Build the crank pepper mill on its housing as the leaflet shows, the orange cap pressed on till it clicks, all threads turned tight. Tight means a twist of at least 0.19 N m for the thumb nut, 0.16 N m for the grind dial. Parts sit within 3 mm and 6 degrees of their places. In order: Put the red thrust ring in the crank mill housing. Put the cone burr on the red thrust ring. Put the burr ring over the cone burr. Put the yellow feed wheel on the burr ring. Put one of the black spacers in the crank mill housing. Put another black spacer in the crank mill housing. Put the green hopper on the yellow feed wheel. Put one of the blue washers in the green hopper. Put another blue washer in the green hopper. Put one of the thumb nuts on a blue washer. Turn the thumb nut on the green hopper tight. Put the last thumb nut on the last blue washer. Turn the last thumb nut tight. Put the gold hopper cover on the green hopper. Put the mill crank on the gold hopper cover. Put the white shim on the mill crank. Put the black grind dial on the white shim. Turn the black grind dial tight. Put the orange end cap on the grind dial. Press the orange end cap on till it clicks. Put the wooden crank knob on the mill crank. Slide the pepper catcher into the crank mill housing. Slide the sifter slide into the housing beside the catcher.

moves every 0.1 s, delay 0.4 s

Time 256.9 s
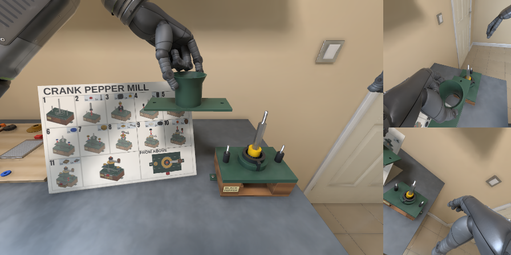C532 R582519294500600500500500600096t515488623i521606624m504606625r487607622l472604602e630526239 L499520323529591471430500429036t515488624i515419625m506455563r490457556l478458551e422524283 E500517

B500455500
B500464500
B501474499
B501484499
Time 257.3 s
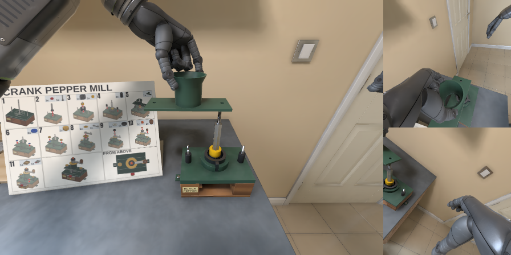C532 R581519294499600500500500600096t515488623i521606624m504606625r487607622l472604602e628526239 L498520323529591471430500429036t515488624i515419625m506455563r490457556l478458551e420524282 E500517

hold
hold
hold
hold
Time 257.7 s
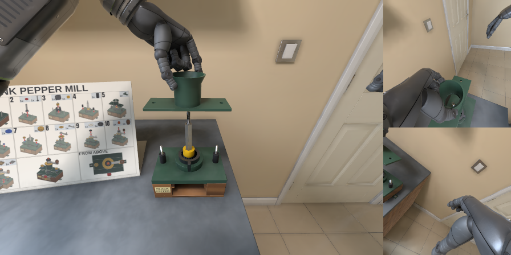C532 R581519294499600500500500600096t515488623i521606624m504606625r487607622l472604602e625526239 L498520323529591471430500429036t515488624i515419625m506455563r490457556l478458551e417525283 E500517

hold
hold
hold
hold
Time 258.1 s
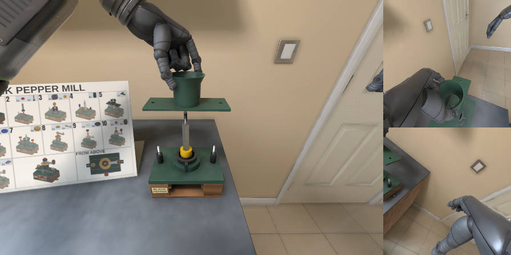C532 R581518294500600500500500600096t515488623i521606624m504606625r487607622l472604602e627526239 L498520323529591471430500429036t515488624i515419625m506455563r490457556l478458551e419524282 E500517

L494504498500500499500
L492512498
L493520499500500499500
R499499499 L496524499
